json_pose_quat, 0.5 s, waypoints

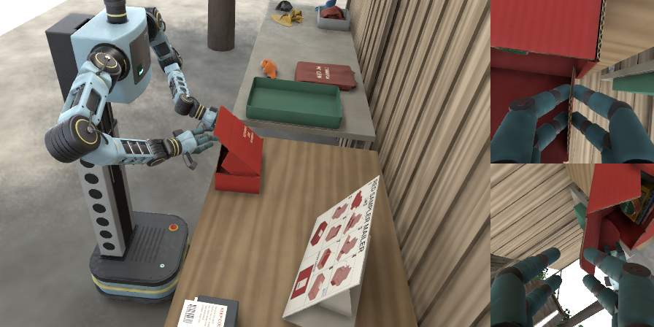R 369 -137 1027, 69 71 -15, -47 27 -84, 26, tips 19 -21 131, 19 21 131, -19 21 131, -19 -21 131. L 428 111 909, 92 -4 -40, -1 99 -12, 0, tips 19 6 130, 19 -7 130, -19 -8 130, -19 4 129. Base. Camera 528 -1197 1770, -2 78 -62, 100 7 6
{"right": {"position": [0.369, -0.137, 1.027], "rotation": [0.647, -0.599, 0.467, -0.069], "gripper": 0.026, "thumb": [0.019, -0.021, 0.131], "index": [0.019, 0.021, 0.131], "middle": [-0.019, 0.021, 0.131], "ring": [-0.019, -0.021, 0.131]}, "left": {"position": [0.428, 0.111, 0.909], "rotation": [0.546, -0.037, 0.836, -0.047], "gripper": 0.000, "thumb": [0.019, 0.006, 0.130], "index": [0.019, -0.007, 0.130], "middle": [-0.019, -0.008, 0.130], "ring": [-0.019, 0.004, 0.129]}, "base": [0.000, 0.000, 0.000]}

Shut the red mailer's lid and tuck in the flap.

{"right": {"position": [0.379, -0.119, 1.019], "rotation": [0.648, -0.604, 0.459, -0.070], "gripper": 0.024, "thumb": [0.019, -0.019, 0.131], "index": [0.019, 0.019, 0.131], "middle": [-0.019, 0.019, 0.131], "ring": [-0.019, -0.019, 0.131]}, "left": {"position": [0.428, 0.110, 0.909], "rotation": [0.545, -0.036, 0.836, -0.048], "thumb": [0.019, -0.016, 0.117], "index": [0.019, 0.028, 0.103], "middle": [-0.019, 0.024, 0.107], "ring": [-0.019, -0.027, 0.106]}}
